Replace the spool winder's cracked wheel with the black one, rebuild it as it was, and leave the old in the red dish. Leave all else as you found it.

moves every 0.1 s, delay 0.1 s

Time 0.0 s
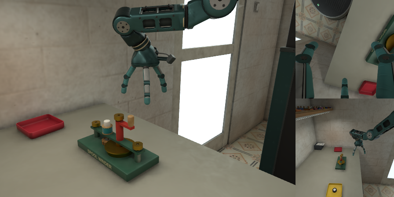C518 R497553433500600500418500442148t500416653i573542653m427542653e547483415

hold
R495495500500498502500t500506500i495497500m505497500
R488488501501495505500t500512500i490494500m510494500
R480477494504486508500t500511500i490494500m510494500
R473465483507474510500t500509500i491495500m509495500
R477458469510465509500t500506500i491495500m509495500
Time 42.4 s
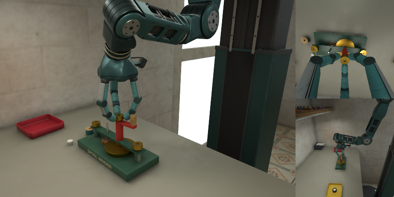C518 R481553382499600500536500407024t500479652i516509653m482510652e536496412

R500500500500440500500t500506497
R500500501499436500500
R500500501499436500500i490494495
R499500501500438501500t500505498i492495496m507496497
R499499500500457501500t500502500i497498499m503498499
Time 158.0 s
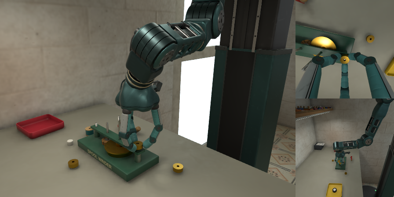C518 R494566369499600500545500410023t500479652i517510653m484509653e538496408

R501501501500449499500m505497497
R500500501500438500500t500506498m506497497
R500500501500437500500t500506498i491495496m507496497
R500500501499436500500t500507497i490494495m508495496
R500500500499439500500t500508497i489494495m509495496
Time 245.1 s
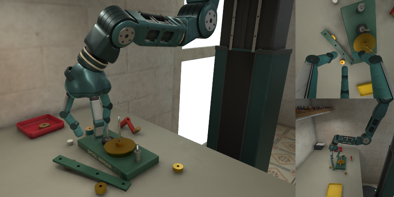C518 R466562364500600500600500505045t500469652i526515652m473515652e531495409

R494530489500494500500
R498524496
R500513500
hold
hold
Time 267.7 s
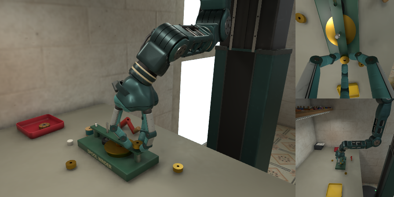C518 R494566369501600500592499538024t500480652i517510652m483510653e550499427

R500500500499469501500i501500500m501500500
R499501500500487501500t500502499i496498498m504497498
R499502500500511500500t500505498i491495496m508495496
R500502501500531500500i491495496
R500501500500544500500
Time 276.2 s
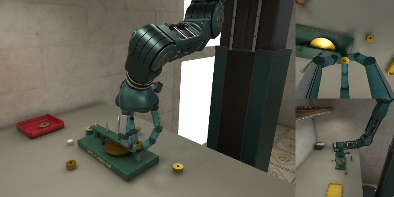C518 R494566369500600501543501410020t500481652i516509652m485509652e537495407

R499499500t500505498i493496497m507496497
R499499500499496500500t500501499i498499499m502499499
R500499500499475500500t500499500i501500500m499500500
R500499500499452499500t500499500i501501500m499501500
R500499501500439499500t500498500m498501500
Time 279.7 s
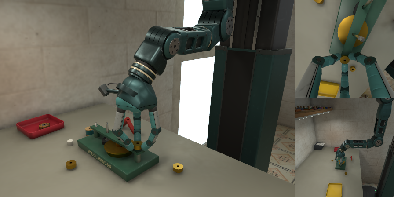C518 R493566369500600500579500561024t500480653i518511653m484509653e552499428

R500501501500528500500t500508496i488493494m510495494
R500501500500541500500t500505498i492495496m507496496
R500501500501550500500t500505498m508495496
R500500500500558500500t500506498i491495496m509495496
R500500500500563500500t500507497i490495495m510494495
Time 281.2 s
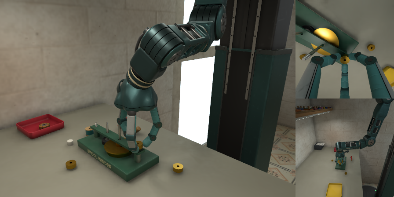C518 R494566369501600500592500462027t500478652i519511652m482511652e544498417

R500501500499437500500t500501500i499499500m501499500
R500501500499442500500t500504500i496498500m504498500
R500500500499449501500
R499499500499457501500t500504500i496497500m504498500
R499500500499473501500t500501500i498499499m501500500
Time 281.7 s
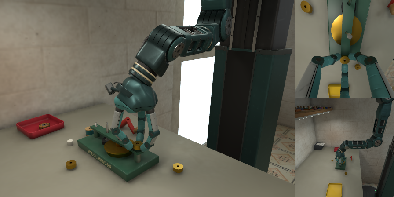C518 R494566369500600500584500554023t500480653i517510653m483510653e551499428

R500502500500492500500t500504498i495497497m505497498
R501502501500515499500t500506497i490495495m509495495
R500502501500534499500i492495496m508495496
R500501501500545500500i491495496m508495496
R501501500501554500500t500507497i491495495m509495495
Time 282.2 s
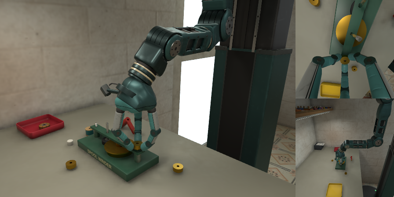C518 R493566369501600500596499527021t500482652i516509652m484509652e550499426

R501501500501560500500i490494495m510494495
R500501500501564500500t500508497
R500500500501564500500
R501500499501564500500
R501500499501556500500
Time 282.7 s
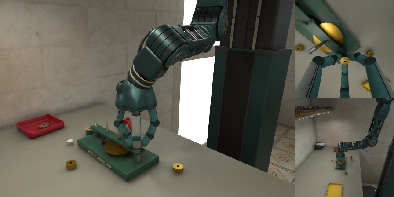C518 R493566369500600500568500427020t500482652i516509652m484509652e540497411

R500500500501533500500
R500500500500512499500
Rt500506497i491495496m509495496
Rt500505498i493496497m507496497
R500500499t500503499i495498498m505497498
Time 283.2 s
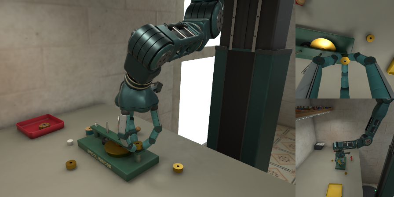C518 R493566370500600500544500410021t500482652i516509652m484509652e537496407

R500499499500500500500t500501500i499499500m501499500
R500499499500493500500t500499500i501500500m499500500
R501499499500471500500i501501500m499501500
R501500499500449500500t500498499i501501499m498501499
R501500501500438500500t500498499i502501499m498501499
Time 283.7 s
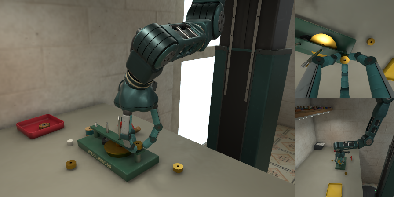C518 R494566369501600500573500432024t500479652i518510652m483510652e541497412

R500500501499437500500t500497500i503502500m497502500
R500500501499437500500t500498500i502501500
R500500501499439501500t500503501i497498501m502499501
R499499500499445501500
R499500500499451501500t500504500i496498500m504498500
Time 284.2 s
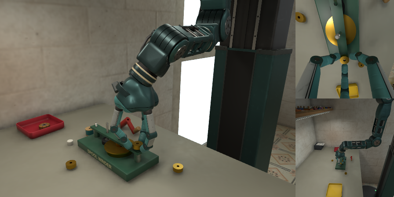C518 R494566369500600501592499540025t500480653i518510653m482510653e550499426

R499500500499463501500t500501500m505497500
R499501501499480501500t500503499i496498499m503499499
R500502501500501500500t500506497i492496496m506496496
R500502501501523499500t500509496i488493494m510494494
R500501501501537499500t500507497i490494495m509495495
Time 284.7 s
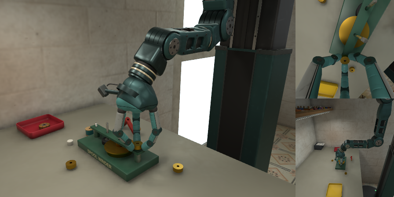C518 R494566369500600500590499544020t500482652i516509652m484509652e551499428

R500501501500547500500
R500501500500555500500t500507497i490494495m509495496
R501501500500562500500t500508497i489494495m510494495
R500501500501564500500
R500500500501564500500
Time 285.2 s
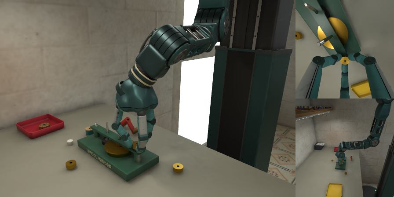C518 R493567369500600500585500447020t500482652i516509652m484509652e544498417

R501500500501563500500
R501500500500550500500t500504499i494497498m505497498
R500499500500526499500t500500499i499500500m500500501
R500499500500495499500t500499500i501500500m499501500
R501499499500464500500t500498500i501501500m499501500
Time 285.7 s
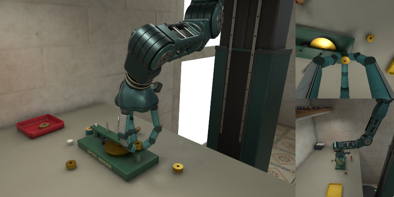C518 R493566369500600500554500416023t500481652i518510653m483510653e538496408

R501499499500444500500t500498500i502501499m498501499
R500499500500437500500t500498499i502501499m498501499
R500500501500437500500t500497500i503501500m497501500
R500500501499437500500t500498499i502501500m498501500
R500500500499441501500t500503501i496498501m503498501
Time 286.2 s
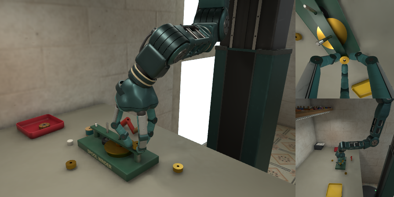C518 R494566369501600501600499510029t500477652i520512652m481511652e547499423

R499500500499447501500i496498500
R500500500499453500500i496497500
R499500501499467500500t500499500i495497500m505497500
R499501500t500503498i495497498m504498498
R500502501500508501500t500507497i491495496m508495496
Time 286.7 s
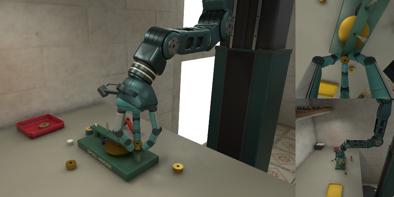C518 R494566369500600500579500562023t500480652i517510654m483510653e552499428

R500502500500529500500t500510496i488493493m511493493
R499501500500541500500
R499501500501550500500t500508497
R500501500501557500500
R500500500500562500500
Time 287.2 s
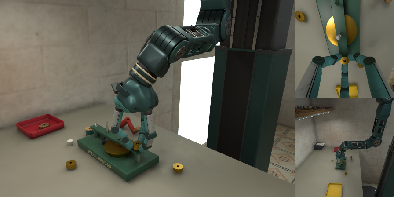C518 R494567369500600500599500484020t500481652i515509652m484509652e547499422

R499500500500564500500
R499500500500564500500
R500500500501562500500t500507497i491495495m509495495
R500499500501543499500t500503499i496498498m504498498
Rt500499500i500500501m499500500
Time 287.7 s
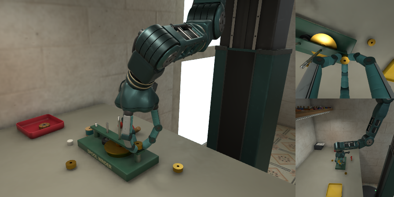C518 R493566369500600500545500411021t500481652i516509652m484509652e538496408

R500499500500485499500i501500500
R500499500499457500500t500498500i501501500m498501500
R501499501499440500500t500498500i501501499m498501500
R501499501500437501500t500496500i502501499m497502500
R500500500500437501500
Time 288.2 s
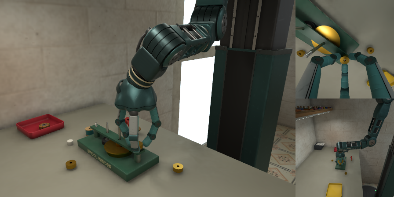C518 R494566370501600500592500462027t500478652i518511652m481511652e544498418

R500501500499437500500t500501500i498499500m501499500
R499500500499442500500t500505500i496498500m504498500
R500499500499450501500
R500500500499457501500t500505500i496498500m504498500
R500501500499472500500t500501500i499499500m501500500
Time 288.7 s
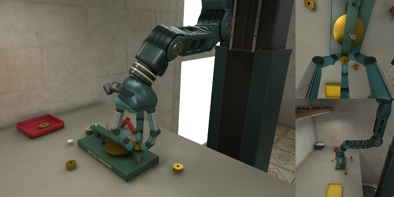C518 R494566369500600500581500558022t500481653i517510653m483510653e551499428

R499502500500491500500t500504498i495497497m504497498
R500502500500515500500t500506497i491495495m508496496
R500502500500533500500
R500501500500544500500t500506497i491495496m508495496
R500501500501552500500t500507497
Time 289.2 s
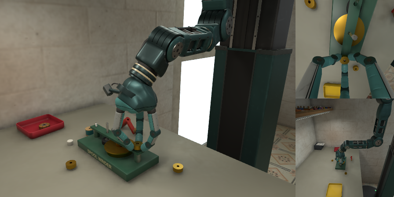C518 R494567369500600500596500528021t500481652i516509652m484509652e550499426

R499501500501559500500i490494495m509495495
R499500500500563500500t500508496m510494495
R499500500500564500500
R499500500501564500500t500508497
R500500500501558500500
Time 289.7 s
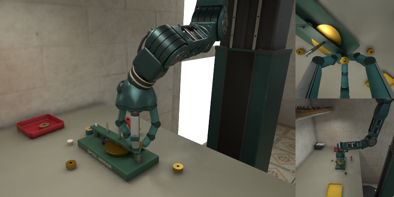C518 R494567369500600500562500421020t500482652i516509652m484509652e541497412

R500500500501536500500
hold
R500500500500502499500
hold
Rt500506498i493496497m507496497
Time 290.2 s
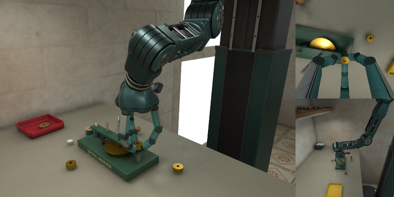C518 R494567369500600500544500410020t500481652i516509652m484509652e537495407

R500499500t500502499i498499499m502499499
R500499500500495500500t500499500i501500500m499500500
R500499500499473500500t500499500i501501500m499501500
R500499500499451500500t500498500i501501500m498501500
R500499501500439500500t500498500i502501500m497501500
R500500501500437500500t500497499i502501499
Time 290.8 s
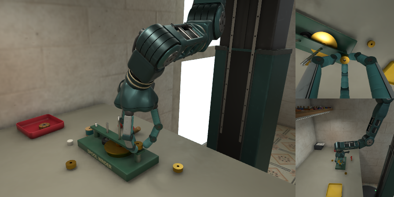C518 R493566369501600500579500438025t500479653i518510653m483510652e543498415

R501500501500437500500m498501500
R500500500499438500500t500504500i497498500m502499500
R499500500499444501500t500504501m503498501
R500500500499451501500
R500500500499461501500t500505500i496498500m504498500
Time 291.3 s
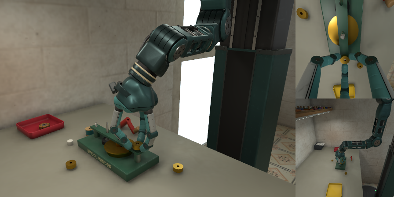C518 R494566369500600501589499545024t500480653i517510653m483510653e551499427

R499501500499478500500t500503499i497498499m503498499
R499502500500498500500t500506497i492496496m506496496
R500502500500521500500i491495495m508496496
R500501500500536500500
R500501500500546500500t500505497
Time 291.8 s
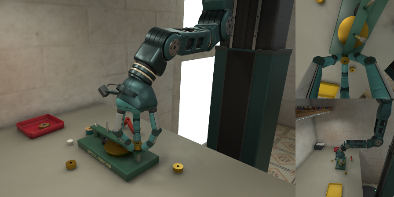C518 R494567369500600500592500539021t500482652i516509652m484509652e551499427

R500501500500555500500t500507497i491495496m508495496
R500501500500561500500i490494495m510495495
R500501499500564500500t500508497
R500500499501564500500i489494495
R500500499501563499500i489494495
